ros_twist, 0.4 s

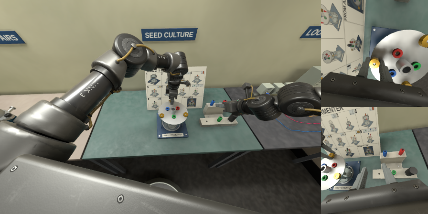R 577 -239 245, 65 29 -70, 40 -92 0, 42. L 624 39 166, 0 0 -100, -99 -14 0, 27. Base. Camera 126 15 686, 63 13 -76, 20 -98 0

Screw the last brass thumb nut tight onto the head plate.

right_twist: {linear: {x: 0.000, y: 0.000, z: 0.000}, angular: {x: 0.00, y: 0.00, z: 0.00}}
right_gripper: {position: 0.042}
left_twist: {linear: {x: 0.001, y: -0.001, z: -0.001}, angular: {x: 0.00, y: 0.00, z: 0.00}}
left_gripper: {position: 0.043}
cmd_vel: {linear: {x: 0.000, y: 0.000}, angular: {z: 0.000}}
